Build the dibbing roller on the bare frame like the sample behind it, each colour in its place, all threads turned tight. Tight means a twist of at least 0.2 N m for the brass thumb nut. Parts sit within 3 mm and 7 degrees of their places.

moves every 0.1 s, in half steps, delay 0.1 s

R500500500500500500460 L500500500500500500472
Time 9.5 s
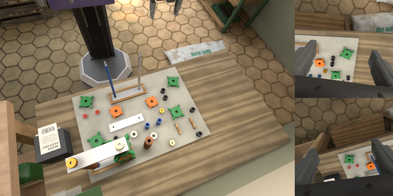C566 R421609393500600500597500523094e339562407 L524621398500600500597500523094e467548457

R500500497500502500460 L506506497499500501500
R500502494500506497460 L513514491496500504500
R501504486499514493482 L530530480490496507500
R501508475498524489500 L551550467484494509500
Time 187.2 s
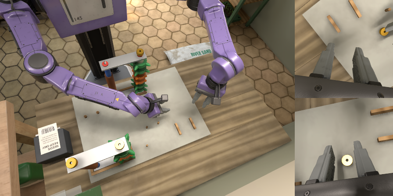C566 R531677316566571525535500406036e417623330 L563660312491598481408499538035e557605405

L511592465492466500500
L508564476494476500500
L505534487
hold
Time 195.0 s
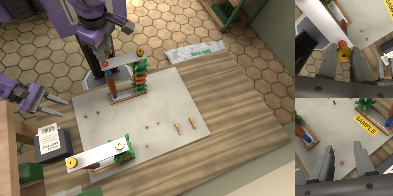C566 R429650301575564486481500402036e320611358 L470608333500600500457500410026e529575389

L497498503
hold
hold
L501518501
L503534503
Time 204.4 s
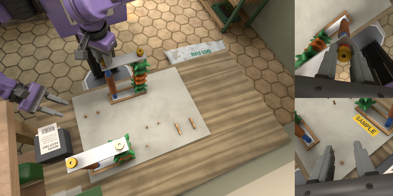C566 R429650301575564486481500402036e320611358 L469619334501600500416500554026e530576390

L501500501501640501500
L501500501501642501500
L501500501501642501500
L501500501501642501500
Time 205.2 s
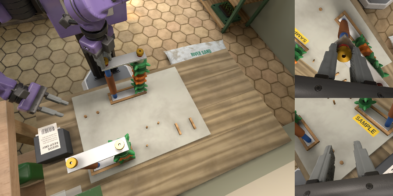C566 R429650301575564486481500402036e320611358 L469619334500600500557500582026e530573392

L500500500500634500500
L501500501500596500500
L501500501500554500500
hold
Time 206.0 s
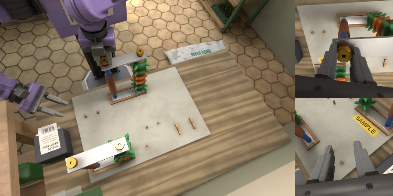C566 R429650301575564486481500402036e320611358 L469619334500600500599500512026e530572392

L501500501500410500500
L501500501500374500500
L500500500500362500500
L499500501500360500500
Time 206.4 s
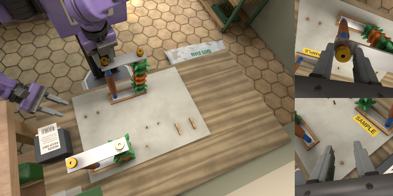C566 R429650301575564486481500402036e320611358 L469619335500600500582500557036e530573392

L499500501500358500500
L500500500500360500500
L500500500500360500500
L500500500500360500500
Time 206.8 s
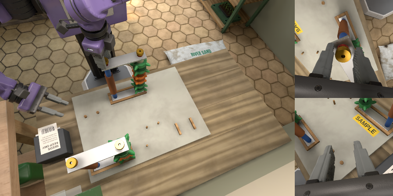C566 R429650301575564486481500402036e320611358 L469619335500600500515500599036e530574391

L500500500500358500500
L500500500500358500500e505514493
L500500500500358500500
L501500501500360500500
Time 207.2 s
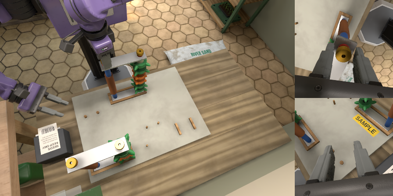C566 R429650301575564486481500402036e320611358 L469619335500600500439500579036e530575391

L501500501500360500500
L500500500500360500500
L500500500500358500500
L500500500500358500500
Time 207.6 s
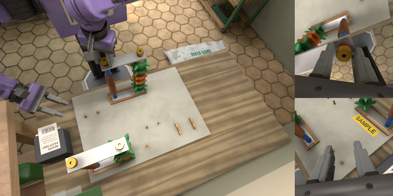C566 R429650301575564486481500402036e320611358 L469620335500600500401500511036e531577390

L500500500500358500500
L500500500500360500500
L501500501501360499500e502520490
L500500500500360500500
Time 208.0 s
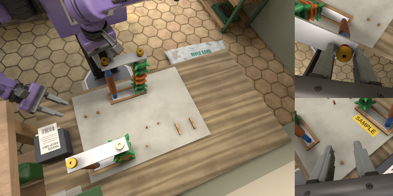C566 R429650301575564486481500402036e320611358 L469620335500600500424500435036e532579389

L500500500500358500500
L500500500500358500500
L500500500500358500500
L500500500500360500500
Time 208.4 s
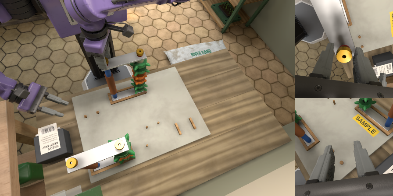C566 R429650301575564486481500402036e320611358 L469620335500600500494500400036e532583387

L500500500500360500500
L501500501501360501500
L501500501501366501500
L500500500501404501500
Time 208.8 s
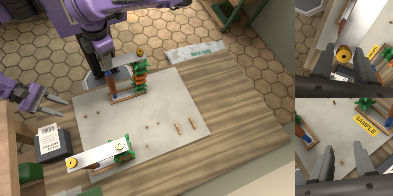C566 R429650301575564486481500402036e320611358 L469619335500600500568500427036e532586386

L500500500501448499500
hold
hold
hold
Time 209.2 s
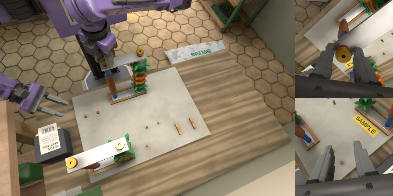C566 R429650301575564486481500402036e320611358 L469620334500600500588500452036e532588385

hold
L501500501500544500464
L499500501499590501500
L500500500499626501500
L500500500500638500500
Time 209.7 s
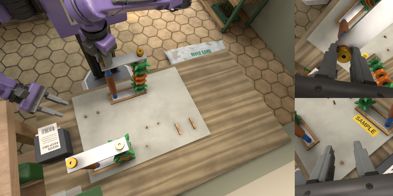C566 R429650301575564486481500402036e320611358 L469620335500600500577500436026e532587385

L500500500500640500500
L499500501500642500500
L499500501500642500500
L499500501500642500500
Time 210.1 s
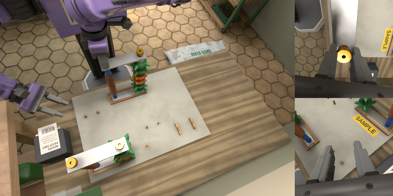C566 R429650301575564486481500402036e320611358 L469620334500600500508500400026e532583387

L500500500500640500500
L500500500500640500500
L500500500500640500500
L501500501500642500500
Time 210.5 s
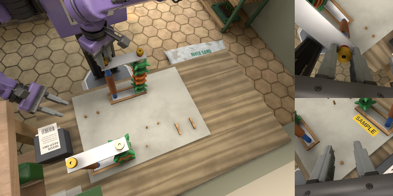C566 R429650301575564486481500402036e320611358 L469620334500600500434500425026e531580388

L501500501500642500500
L501500501501642501500
L501500501501640501500
L501500501501640501500
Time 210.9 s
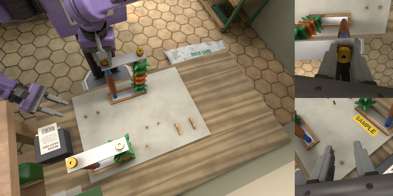C566 R429650301575564486481500402036e320611358 L469620334500600500400500497026e531577389

L501500501500642500500
L501500501500642500500
L501500501501642501500
L501500501501640501500
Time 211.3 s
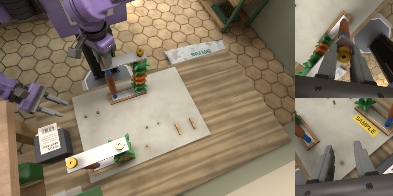C566 R429650301575564486481500402036e320611358 L469620334501600500429500570026e530575390

L501500501501640501500
L503500503501642501500
L503500503501642501500
L501500501500642500500
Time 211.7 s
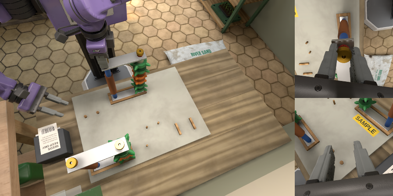C566 R429650301575564486481500402036e320611358 L469620334500600500501500600026e530574391

L501500501500642500500
L501500501500640500500
L501500501500640500500
L501500501500634500500
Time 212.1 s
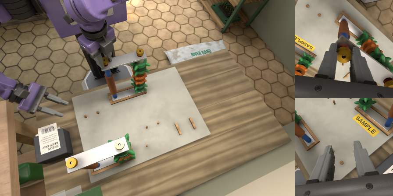C566 R429650301575564486481500402036e320611358 L469620335500600500573500568026e530572392

L501500501500596500500
L501500501500554500500
hold
hold
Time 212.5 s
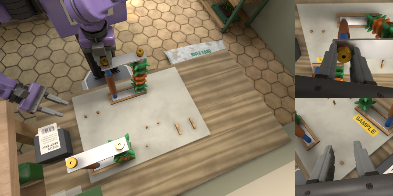C566 R429650301575564486481500402036e320611358 L469620335500600500599500514026e530572392

hold
hold
L500500500500454500510e503510494
L500500500501410501500
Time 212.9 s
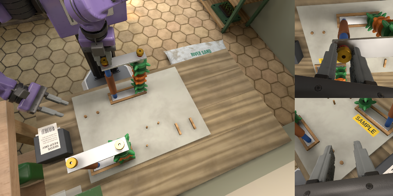C566 R429650301575564486481500402036e320611358 L469620335500600500599500512026e530572392

L501500499501374501500
L501500499500362500500
L500500500500360500500
L500500500500360500500
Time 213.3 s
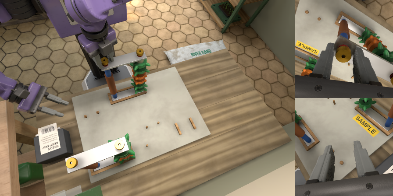C566 R429650301575564486481500402036e320611358 L469620334500600500569500572036e530573391

L500500500500360500500
L501500499501358499500
L500500500501358499500
L500500500500358500500
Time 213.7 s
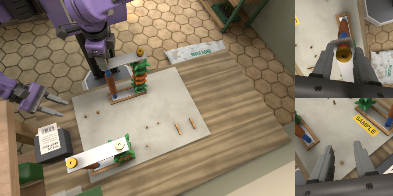C566 R429650301575564486481500402036e320611358 L469620334500600500496500600036e530574391

L500500500500360500500
L501500501500360500500
L501500501500360500500
L500500500500360500500
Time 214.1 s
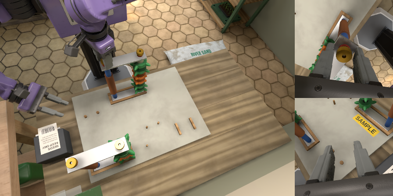C566 R429650301575564486481500402036e320611358 L469620334500600500425500566036e531576390

L500500500500358500500
L500500500500358500500e503518492
L500500500501358499500
L500500500501360499500
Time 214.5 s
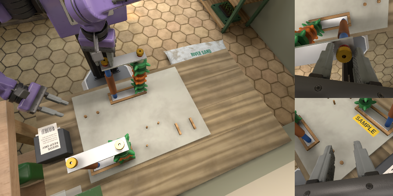C566 R429650301575564486481500402036e320611358 L469620334500600500400500491036e531578390

L500500500500360500500
L501500501500360500500
L501500501500360500500
L501500501501358499500
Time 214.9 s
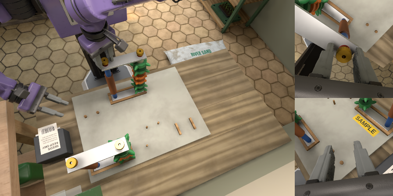C566 R429650301575564486481500402036e320611358 L469620334500600500437500422036e532580388

L500500500501358499500
L499500499500358500500
L499500501500360500500
L500500500500360500500
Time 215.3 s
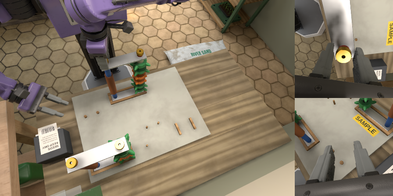C566 R429650301575564486481500402036e320611358 L469620334500600500514500401036e532583387

L501500501500360500500
L500500500501366501500
L500500500501404501500
hold
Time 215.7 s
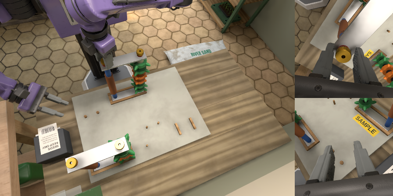C566 R429650301575564486481500402036e320611358 L469620334500600500580500439036e532586386

L500500500500482500500
hold
hold
hold
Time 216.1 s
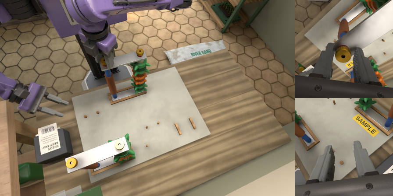C566 R429650301575564486481500402036e320611358 L469620334499600500587501451036e532587385

L500500500500544500464
L500500500500590500500
L501500501500626500500
L501500501500638500500
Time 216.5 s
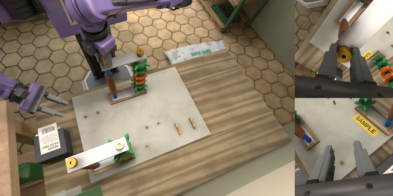C566 R429650301575564486481500402036e320611358 L469620334499600500570501429026e532586386

L500500500500640500500
L500500500500642500500
L500500500499642501500
L501500501499642501500
